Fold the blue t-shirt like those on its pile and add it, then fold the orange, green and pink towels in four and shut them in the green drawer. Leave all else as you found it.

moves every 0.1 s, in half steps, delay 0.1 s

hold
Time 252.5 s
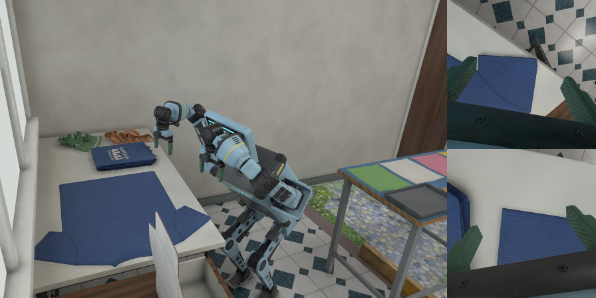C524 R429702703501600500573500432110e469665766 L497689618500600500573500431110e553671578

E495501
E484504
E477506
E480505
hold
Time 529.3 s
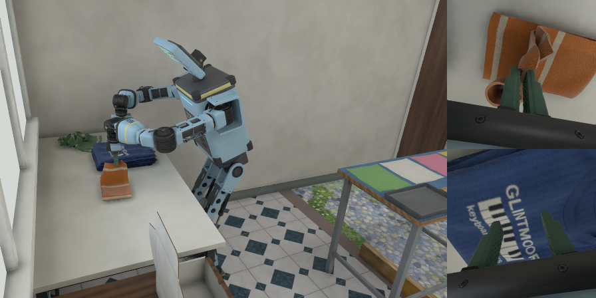C524 R361703754500600500591500542051e380659829 L373708669500600500537500407006e442654633

L492538521493500497500e482506529
L492536521491502496500
L491536520489500495500
L491538520489500495500
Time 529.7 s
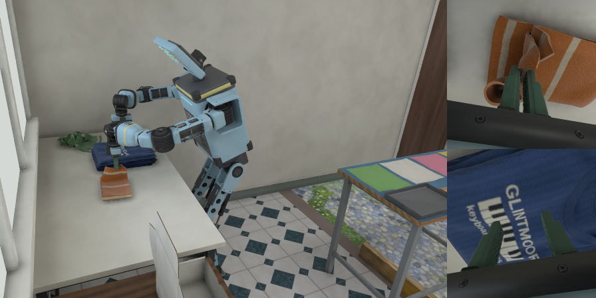C524 R361703754500600500591500542051e380659829 L371716673502600495538494407006e438656639

L491536520488500497500
L493536519490500498500
L494530517493500497500
L494520513495500497500
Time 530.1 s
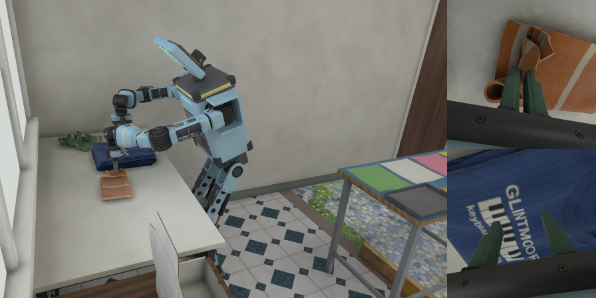C524 R361703754500600500591500542051e380659829 L369724677505599487538486408006e434659649

L497510505496500498500
hold
hold
hold
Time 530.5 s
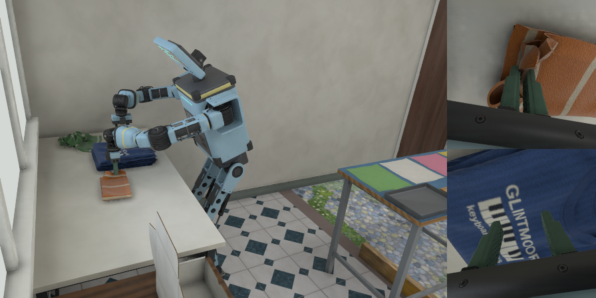C524 R361703754500600500591500542051e380659829 L369727679507599484537483409006e433660653

hold
hold
L498500499500500500511
hold
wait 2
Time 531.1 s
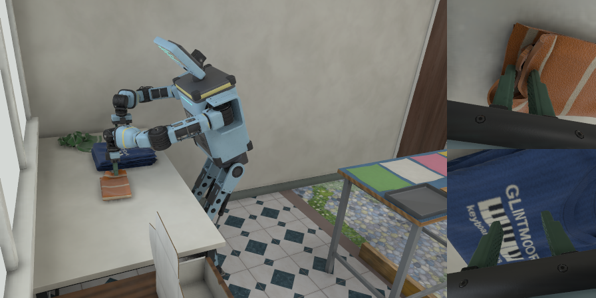C524 R361703754500600500591500542051e380659829 L368727679507599484537483409017e433660653

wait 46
L500500500500500500511
hold
hold
hold
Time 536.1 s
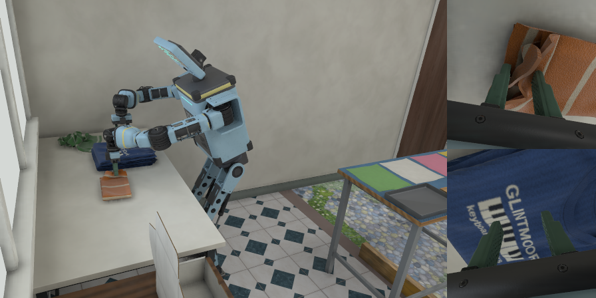C524 R361703754500600500591500542051e380659829 L368727679507599484537483409028e433660653

L500500500500500500511
hold
hold
L499500502
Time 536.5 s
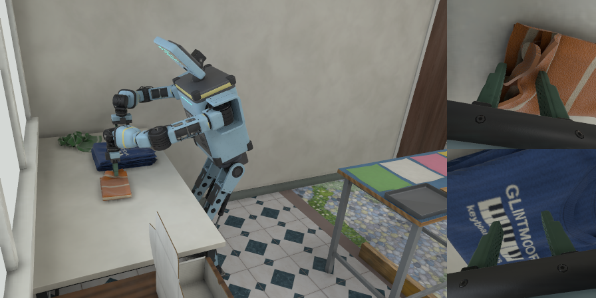C524 R361703754500600500591500542051e380659829 L368727679507599484537483409039e433660653

L495498511500500500505
L484496528
L484486534504500502500
L493472530513500506500
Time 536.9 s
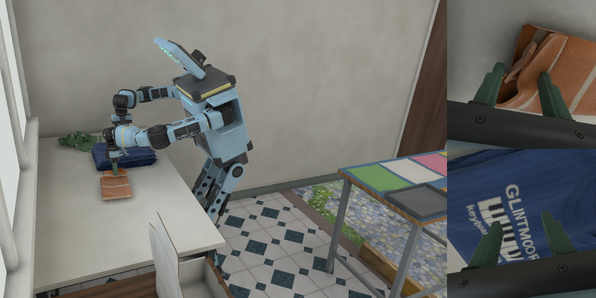C524 R361703754500600500591500542051e380659829 L366726683507599485537483409044e432660656

L499460517520500509500
L502452505522502510500
L508450497516504508503e515482450
L518454486507506503500
